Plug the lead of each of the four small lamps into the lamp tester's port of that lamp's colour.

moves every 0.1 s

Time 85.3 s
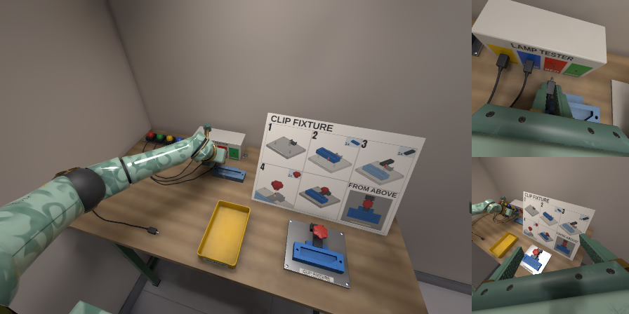C543 R593555295474554580593491536110e621581205 L482633395519578560595500470015e419579314 E516543

hold
hold
hold
hold
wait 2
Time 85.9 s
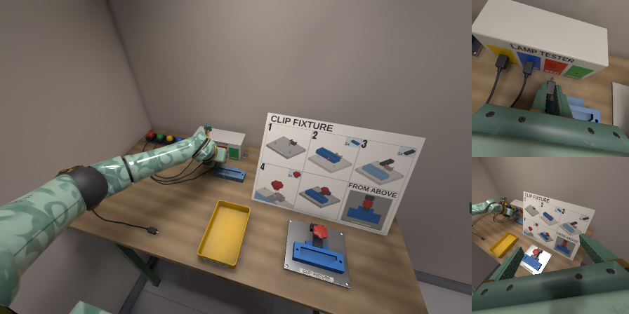C543 R593555295474554580593491536110e621581205 L483633395519577560596500471015e419578314 E516543

L501500505501500501500
L502500509e508496505
L503500511501500500500e509494506
L503499510501500500500e508494505
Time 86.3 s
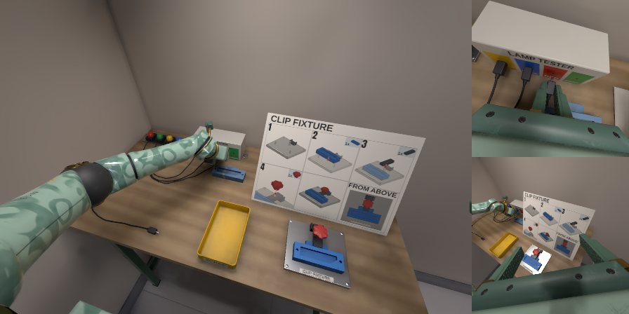C543 R593555295474554580593491536110e621581205 L484634399518577561596501471015e422577316 E516543

L503499507
L502498505
L501499505
L502500505
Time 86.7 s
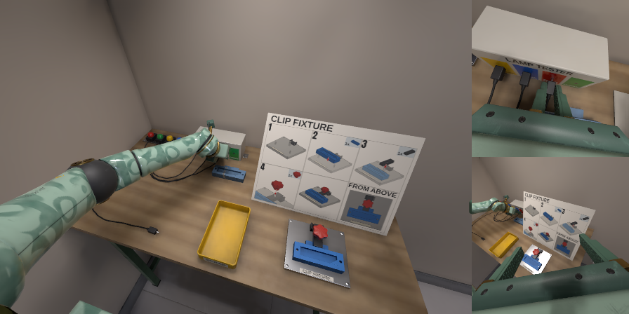C543 R593555295474553580593491536110e621581206 L485633402518577561596501471015e425576317 E516543

L501500504
hold
hold
L501500505
L502500508
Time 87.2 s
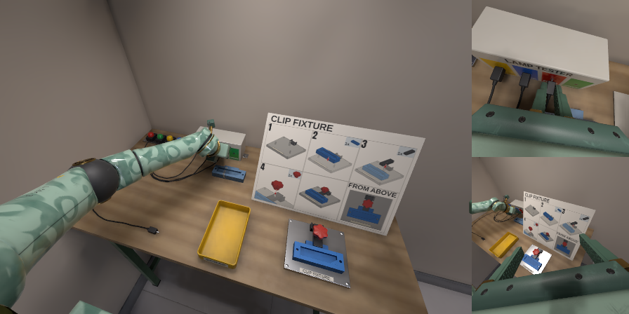C543 R593555295474553580593491536110e621581206 L485633402518577561596501471015e426576318 E516543

L503500510
L503500512e509496504
Le506496503
hold
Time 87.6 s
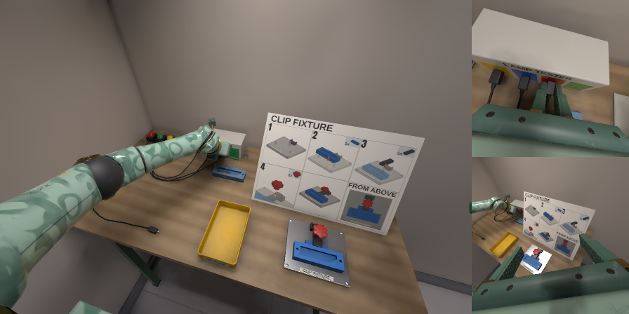C543 R593555295474553581593491536110e621581206 L485633404518578560596501471015e428574319 E516543

hold
hold
L501500505
L500500502
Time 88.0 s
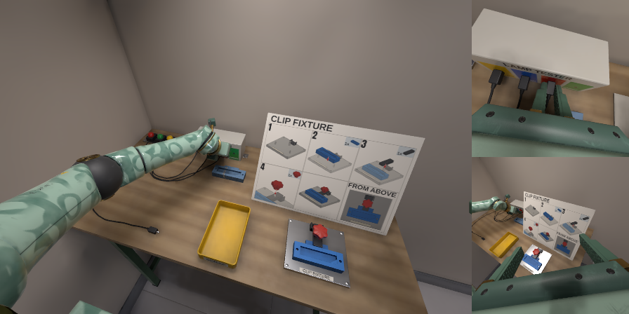C543 R593555295474553580593491536110e621581206 L485633403517578561596501471015e428574319 E516543

L500500500
L500500499
L500500498
hold
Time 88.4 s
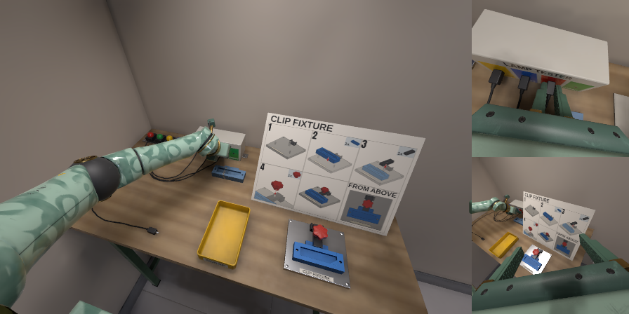C543 R593555295474554580593491536110e621581205 L485633403518577562596501471015e426575318 E516543

hold
hold
L500500498500500500512
hold
L499499499
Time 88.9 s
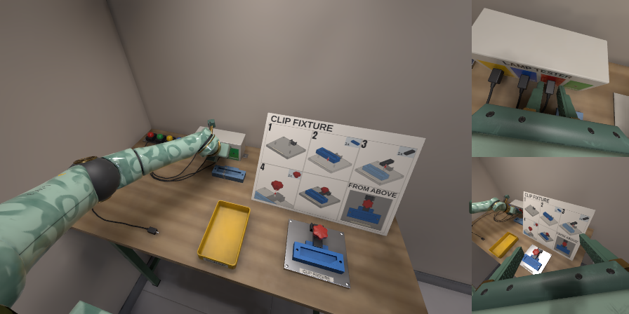C543 R593555295474554580593491536110e621581205 L485634402518577562596501471027e426575318 E516543

hold
L499496497500502500500
L498489492500506500500
L496483485500511500500
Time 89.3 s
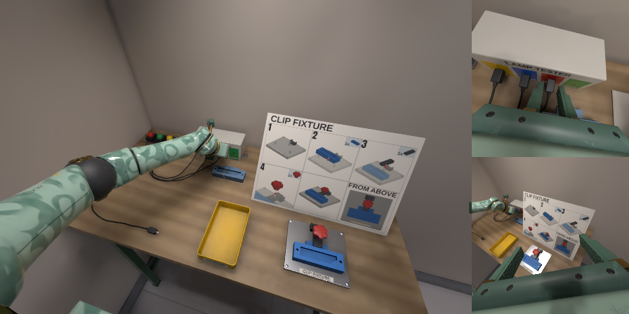C543 R593555295474554580593491536110e621581205 L484632401520577561595501467027e423574317 E516543

L493480480500516500500
L490483475499518500515
L486487472499519500500
L483492469499519500500
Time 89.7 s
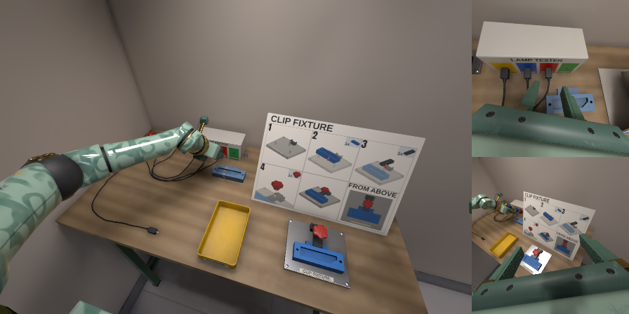C543 R593555295474553580593491536110e621581205 L480625391534577554584502446042e408570314 E516543

L479497467499519500500
L477501466499519500500
L476502466500519500500
L476503465500519500500
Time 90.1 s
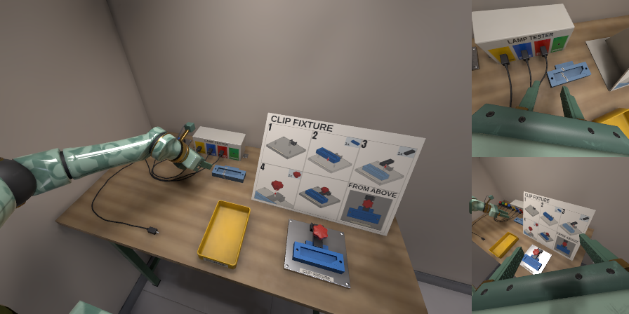C543 R593555295474553580593491536110e621581205 L471624378546577543567502425042e393566307 E516543

L476503465499519500500
L476503465499519500500
L476503465499518500500
L475503464499518500500
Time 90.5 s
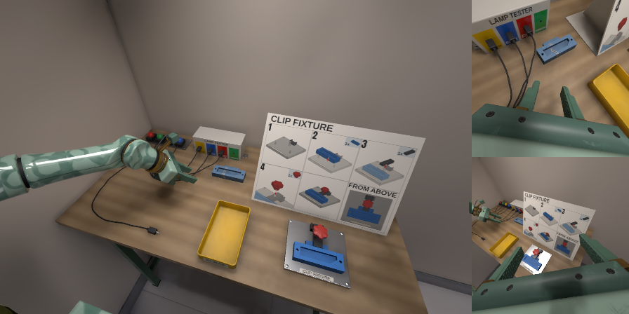C543 R593555295474553580593491536110e621581205 L461626363555578530545502411042e382560298 E516543

L475503464499519500500
L475503465499519501500
L475503465499519501500
L474502464499519500500
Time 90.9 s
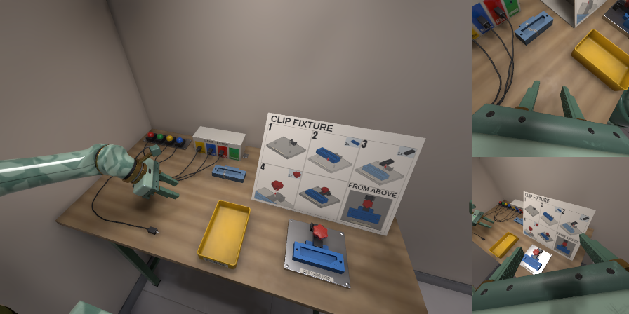C543 R593555295474553580593491536110e621581205 L450627349560579514520502402042e374555290 E516543

L474503464499519500500
L474503465499519500500
L474503465499519500500
L475503467499518500500
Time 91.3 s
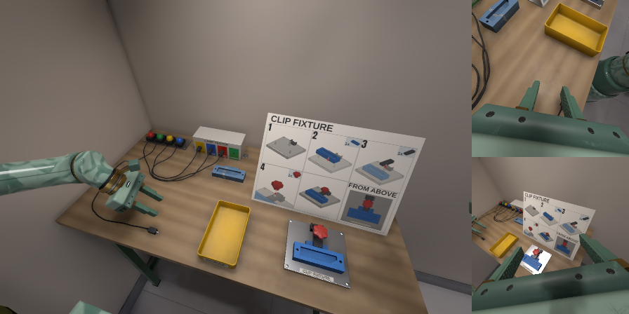C543 R593555295474553580593491536110e621581205 L439628334561579497493501400042e370550283 E516543

L478505471499518500500
L484508478499515500500
L491511487499510500500
L496509494500505501500
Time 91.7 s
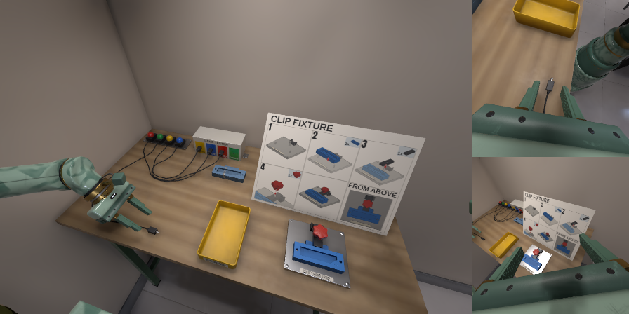C543 R593555295474553580593491536110e621581205 L432632325559579484473501404042e369549281 E516543

L498504498500502501500
hold
hold
hold
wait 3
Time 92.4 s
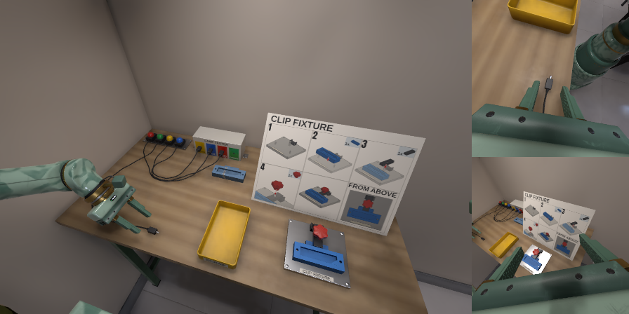C543 R593555295474554580593491536110e621581205 L432633325558579483471500404042e369549282 E516543

L505509499500502499483
L509518499499503499500
L509521498499503500500
L506517498500501500500
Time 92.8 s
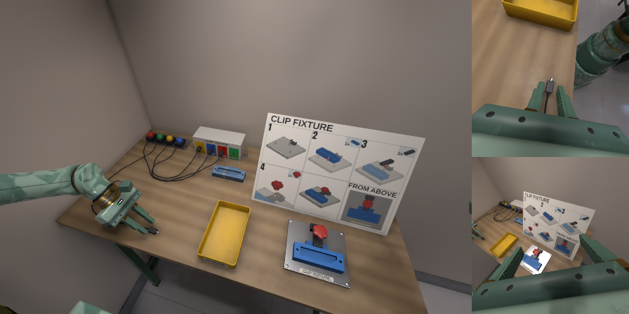C543 R593555295474554580593491536110e621581205 L434639324559579480468500405025e371554284 E516543

L503512499
L501506499
L500502500
hold
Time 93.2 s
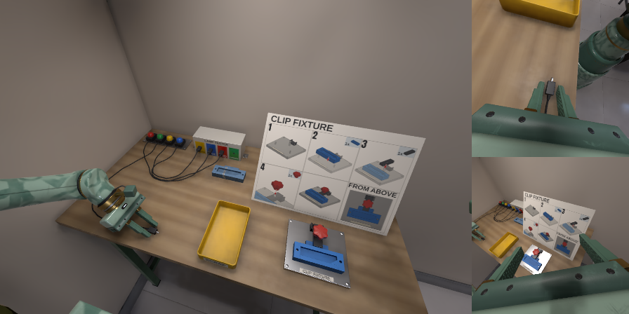C543 R593555295474554580593491536110e621581205 L435642324559578480468500405025e372556285 E516543

L500500500500500500495
hold
L500500500500500500480
hold
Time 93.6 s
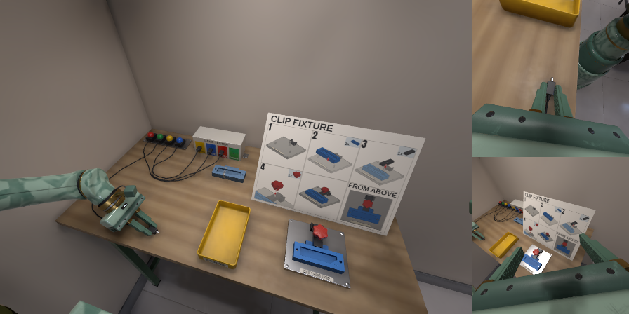C543 R593555295474554580593491536110e621581205 L435642324559578480468500405015e372556285 E516543

hold
hold
L500491500500498500500
L500481501500495500500
L503472503500492500500
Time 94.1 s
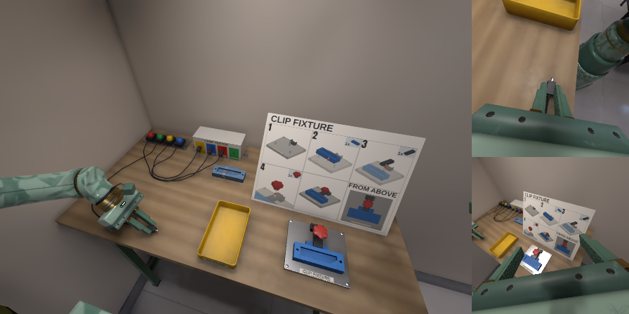C543 R593555295474554580593491536110e621581205 L435639324559579482471500404015e371554284 E516543

L506470507500489500500
L513477514500486500500
L520487520500483500500
L525495526500482499500
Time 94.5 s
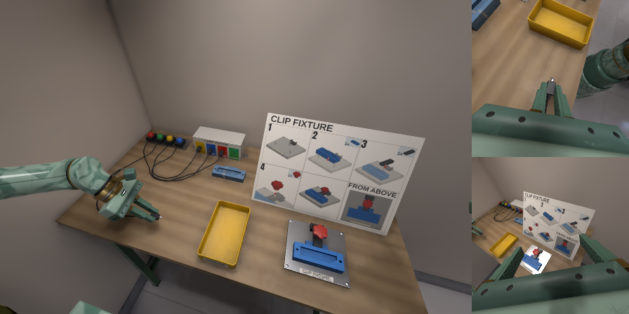C543 R593555295474553580593491536110e621581205 L440629330561579494491500400015e369550282 E516543

L527498529501481499500
L528500529501481500500e510510516
L528500529501481500500
L528500530500481500500
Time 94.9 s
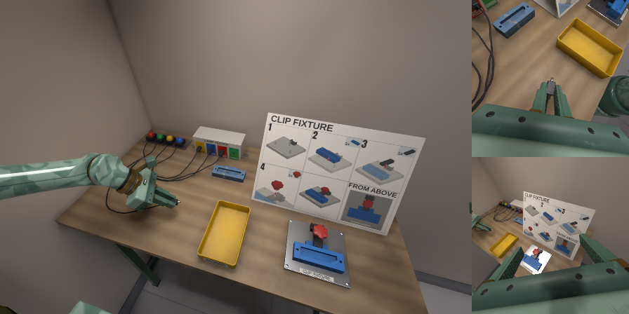C543 R593555295474554580593491536110e621581205 L452629342561578511518500402015e373554288 E516543

L528500530500481500500
L527500529501481500500
L526501529501481500500
L527501529500481500500
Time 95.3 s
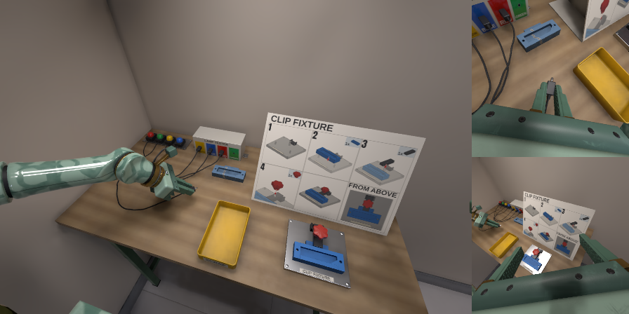C543 R593555295474554580593491536110e621581205 L464629354556578527544499410015e380560296 E516543

L527501530500481501500
L526501529501480501500
L526500529501480501500
L525501528501481500500
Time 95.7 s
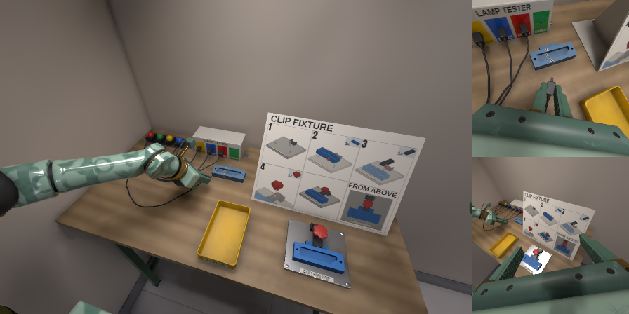C543 R593555295474554580593491536110e621581205 L475629366547579541566499425015e391568304 E516543

L526501529500481500500
L525501528500481501500
L525500528500481501500
L524502528501480501500
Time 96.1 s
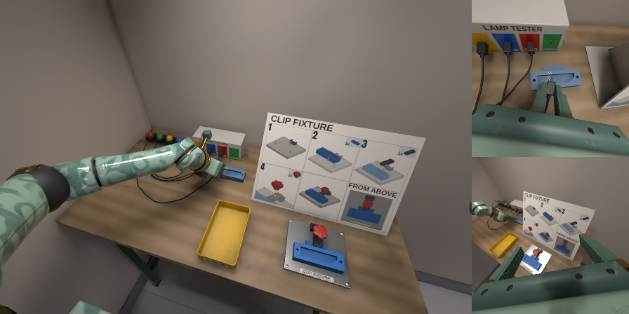C543 R593555295474554580593491536110e621581205 L486629378534579551584499446015e407574311 E516543

L521504527501481501500
L516505524500485501500e537502512
L511506521500489500500e530497510
L506507516500492500500e522497507
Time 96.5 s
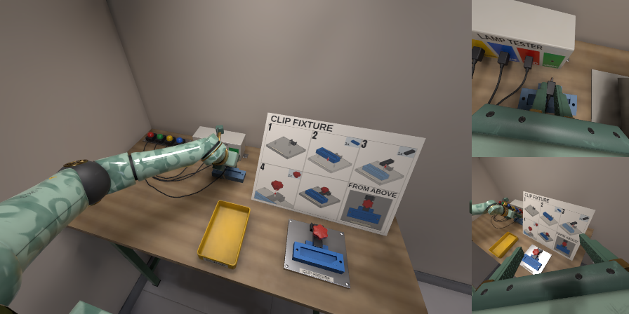C543 R593555295474554580593491536110e621581205 L494632388522579558594499465015e423576317 E516543

L502506511500494501500e516499504
L501504506e508500502
L500501502
hold
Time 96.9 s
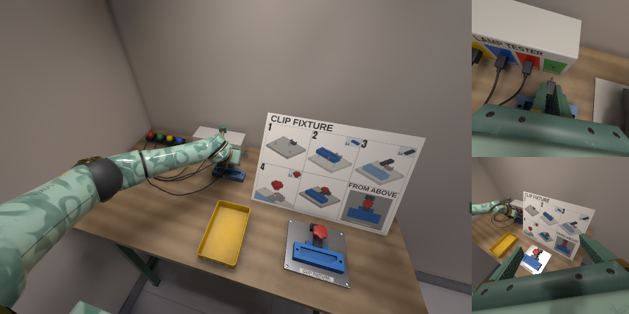C543 R593555295474554580593491536110e621581205 L495633392518579559596500470015e427575318 E516543

hold
hold
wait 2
L501501505501499500500
L502501510e509496503
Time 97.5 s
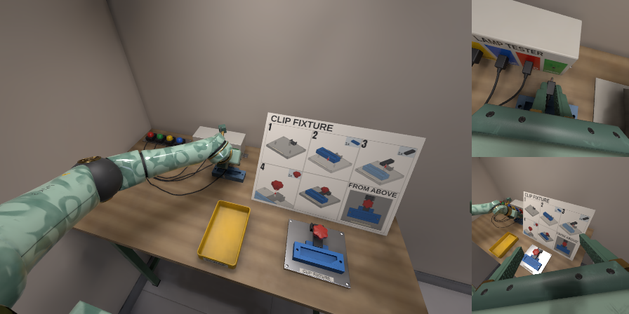C543 R593555295474554580593491536110e621581205 L495633392518579559596500471015e428575318 E516543

L503500511501500500500e509494504
L502499510501500500500e508494504
L502500507e507495503
L501499506e505495503
